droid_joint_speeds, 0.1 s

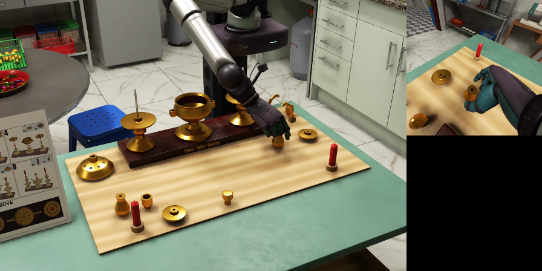R joints 66 76 57 87 -22 30 -34, 574 -129 64, -11 40 -91, 96 27 0, 38, tips 15 11 124, 15 83 126, 7 43 74, -10 40 66, -21 39 59. Torso joints 726. Base. Camera 1683 -828 809, -80 32 -50, 39 92 -3

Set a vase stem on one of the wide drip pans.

[-0.04, 0.17, -0.06, -0.08, -0.03, -0.07, -0.09, 0.66, 0.000, 0.000, 0.000, 0.000, -0.015, 0.000, 0.000, 0.000, 0.000, 0.000, 0.000, 0.000, 0.000, 0.000, 0.000, 0.000, 0.000, 0.000, 0.00]
